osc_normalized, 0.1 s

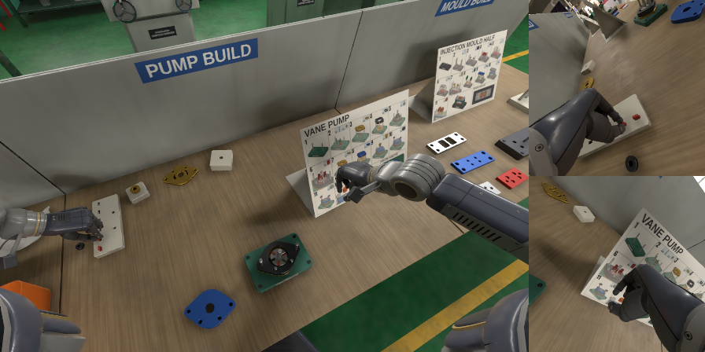R 462 -221 152, 0 0 -100, 92 39 0, 5, tips 15 32 124, 16 62 126, 6 43 74, -10 41 66, -21 39 60. L 385 499 35, 5 -9 -100, -49 87 -10, 0, tips 15 -36 125, 17 -51 125, 7 -43 67, -9 -40 59, -21 -40 54. Base. Head 0 53. Camera 107 1 706, 60 0 -80, 0 -100 0

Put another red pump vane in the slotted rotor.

[0.000, 0.000, 0.000, 0.000, 0.000, 0.000, 0.89, 0.000, 0.000, 0.000, 0.000, 0.000, 0.000, 0.000, 0.000, 0.000, 0.000, 0.000, 0.000, 0.000, 0.000, 0.000, -0.002, -0.002, 0.031, 0.000, 0.000, 0.000, 0.99, 0.000, 0.000, 0.000, 0.000, 0.000, 0.000, 0.000, 0.000, 0.000, 0.000, 0.000, 0.000, 0.000, 0.000, 0.000, 0.000, 0.000, 0.000, 0.000, 0.000]
